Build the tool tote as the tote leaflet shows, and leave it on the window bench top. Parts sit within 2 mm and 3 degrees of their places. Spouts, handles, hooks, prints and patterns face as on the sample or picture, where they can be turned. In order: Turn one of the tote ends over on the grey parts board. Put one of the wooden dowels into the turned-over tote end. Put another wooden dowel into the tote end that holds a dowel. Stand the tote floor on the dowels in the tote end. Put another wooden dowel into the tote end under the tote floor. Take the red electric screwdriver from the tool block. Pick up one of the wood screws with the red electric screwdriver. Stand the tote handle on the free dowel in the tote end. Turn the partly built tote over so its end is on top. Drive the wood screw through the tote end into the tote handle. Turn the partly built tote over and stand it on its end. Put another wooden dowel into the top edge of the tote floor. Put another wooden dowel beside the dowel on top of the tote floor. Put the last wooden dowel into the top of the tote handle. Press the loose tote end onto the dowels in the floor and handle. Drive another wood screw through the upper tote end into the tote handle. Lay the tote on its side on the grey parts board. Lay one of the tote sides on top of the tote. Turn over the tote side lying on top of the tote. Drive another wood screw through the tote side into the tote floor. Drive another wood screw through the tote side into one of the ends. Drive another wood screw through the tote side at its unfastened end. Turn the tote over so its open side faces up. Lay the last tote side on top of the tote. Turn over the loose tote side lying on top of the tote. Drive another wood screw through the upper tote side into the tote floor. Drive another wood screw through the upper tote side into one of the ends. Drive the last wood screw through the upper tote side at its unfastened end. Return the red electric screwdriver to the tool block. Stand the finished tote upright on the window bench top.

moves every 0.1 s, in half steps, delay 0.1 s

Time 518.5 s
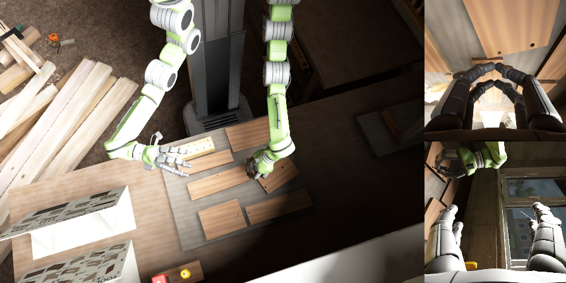C568 R473772335596500473500400500126t518425646i518574647m482574647r482426647e450760419 L536828346469595492526500403000t518507646i518492646m482491646r482506646e558774429

L411476568508536486500
L407472572508542490500m500496500
L405472572508544496500
Re500498498 L409476574508546502500e466498513
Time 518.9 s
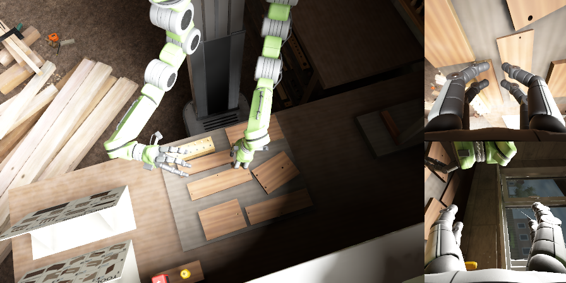C568 R473772336596500473500400500126t518425646i518574647m482574647r482426647e450760419 L521825358477597501506502400020t518518647i518482647m482481647r482519647e550773433

L413484572504544508500m500501500r500499500
L419494569502542514500
L433502561502534516500
L449508551500528514500
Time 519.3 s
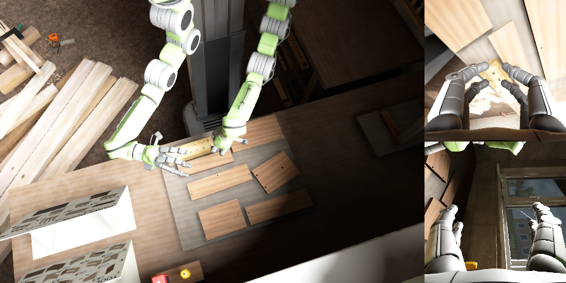C568 R473772335596500473500400500126t518425646i518574647m482574647r482426647e450760419 L500821374476596512471504405022t518519647i518481647m482481647r482519647e544774437

L463512537500520512500
L474512528500514510500
L482508520500510506500
L488504516498506504500
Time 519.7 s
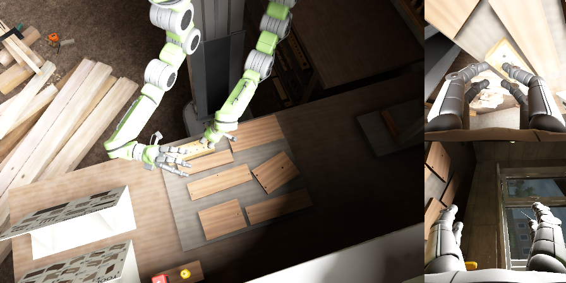C568 R473772336596500473500400500126t518425646i518574647m482574647r482426647e450760419 L492823382471595515456501410022t518519647i518481647m482481647r482519647e543777441

hold
hold
L502500502
hold
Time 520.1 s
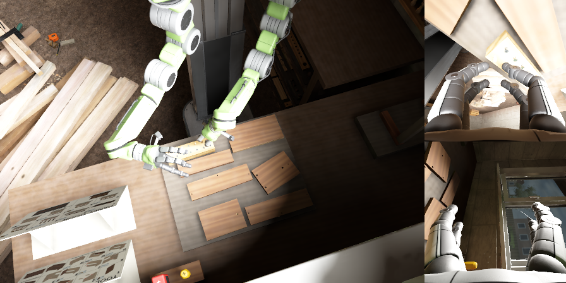C568 R473772336596500473500400500126t518425646i518574647m482574647r482426647e450760419 L489824385470594516453500412022t518519647i518481647m482481647r482519647e543778443

hold
hold
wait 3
L500502504
L500508504
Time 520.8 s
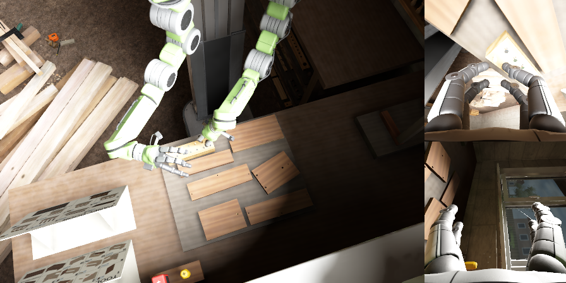C568 R473772336596500473500400500126t518425646i518574647m482574647r482426647e450760419 L489824385470594516453500412022t518519647i518481647m482481647r482519647e543778442

L498514504
L498518504
L498518504
L500516504
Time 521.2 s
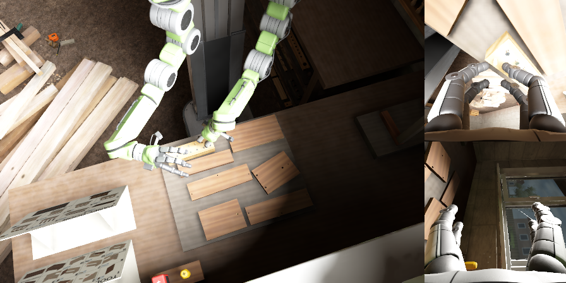C568 R473772335596500473500400500126t518425646i518574647m482574647r482426647e450760419 L489827385470594516453500412022t518519647i518481647m482481647r482519647e543779443

L502512504
L500506502500500500500
hold
hold
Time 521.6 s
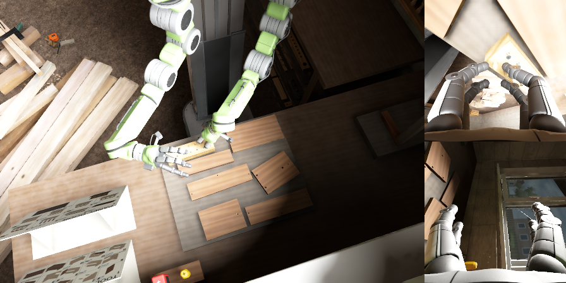C568 R473772336596500473500400500126t518425646i518574647m482574647r482426647e450760419 L488829385470594516453500412022t518519647i518481647m482481647r482519647e543779443

hold
Lt500497500i500502500m500502500r500498500
Lt500494500i500505500m500505500r500494500
Lm500505500
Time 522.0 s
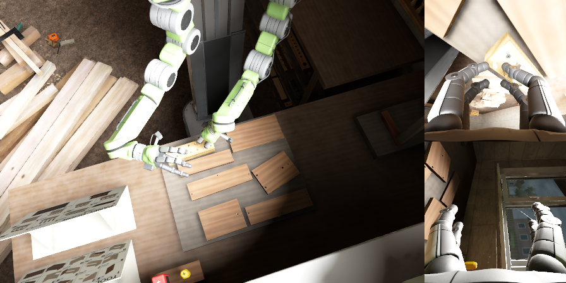C568 R473772335596500473500400500126t518425646i518574647m482574647r482426647e450760419 L488829385470594516453500412020t518518647i518482647m482482647r482518647e543779443

Lt500494500i500506500m500505500r500494500
Lt500494500i500506500m500505500r500494500
Lt500494500i500506500m500505500r500494500
Lt500494500i500506500m500505500r500494500
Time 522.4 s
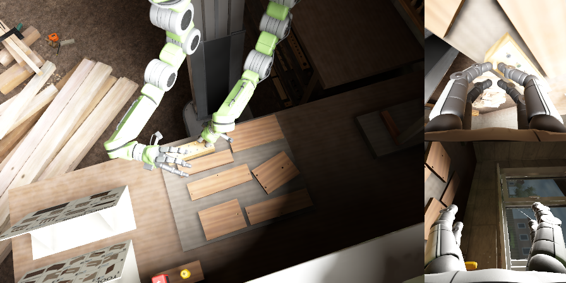C568 R473772336596500473500400500126t518425646i518574647m482574647r482426647e450760419 L488829385470594516453500412006t518510647i518488647m482488647r482511647e543779443

Lt500499499i500501499m500506499r500494499
Lm500506500
Lt500494497i500507497m500503498r500496498
L502500502t500490497i500512496m500507496r500492496
